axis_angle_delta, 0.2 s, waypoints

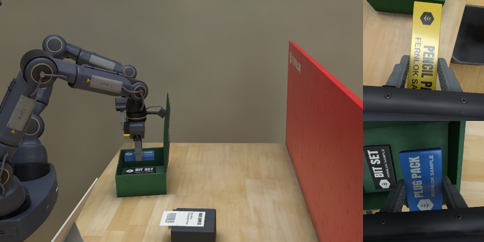R 500 -55 124, -1 0 -100, -1 -100 0, 54. L 455 257 127, 0 -47 -88, -100 -1 0, 43. Base. Camera 572 -1427 649, 5 96 -29, 100 -7 -4

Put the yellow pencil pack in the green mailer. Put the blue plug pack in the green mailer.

right position: 0.1 1.0 -1.1; rotation: 0.82 -0.29 0.50 0.6; gripper: 4.4
left position: 0.0 0.0 0.0; gripper: 3.3
base: 0.0 0.0 0.0
